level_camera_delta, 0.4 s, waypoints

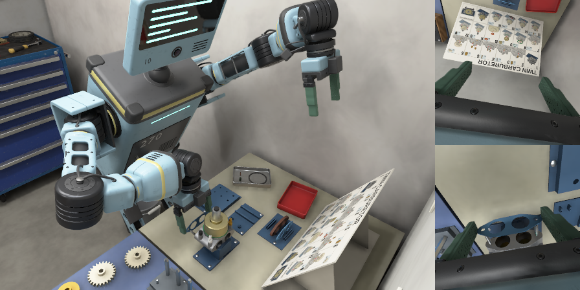R -43 763 685, 14 98 -13, 67 0 74, 103. L 283 361 719, 24 95 -22, 67 0 74, 110. Base. Camera 833, 2 57 82, 100 -3 0

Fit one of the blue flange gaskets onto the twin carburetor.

R508500494500500501496 L500499501 B500500500
